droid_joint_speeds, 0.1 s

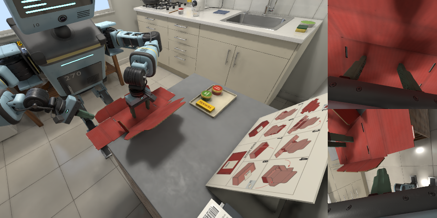R joints 122 59 -92 131 84 -47 76, 446 -110 39, 23 61 -76, 3 -78 -62, 0. L joints 128 20 -96 79 99 -89 59, 569 90 15, -8 0 -100, 0 -100 0, 75. Torso joints 302. Base. Camera 1047 -163 532, -55 46 -70, 68 73 -5

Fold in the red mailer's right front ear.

[-0.05, -0.26, 0.07, -0.43, 0.34, -0.01, -0.33, 1.00, 0.01, -0.01, 0.00, 0.01, 0.00, 0.00, 0.02, 0.32, 0.000, 0.000, 0.000, 0.00]
